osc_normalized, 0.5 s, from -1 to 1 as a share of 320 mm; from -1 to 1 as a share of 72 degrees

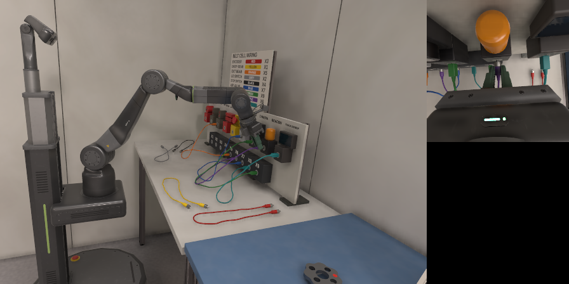R 707 -322 1030, 49 -1 -87, -1 -100 0, 12. Base. Camera 72 -1287 1328, 39 89 -25, 92 -38 7

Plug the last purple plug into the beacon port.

[0.012, -0.001, 0.002, 0.001, -0.003, 0.000, 1.00, 0.000, 0.000, 0.000]
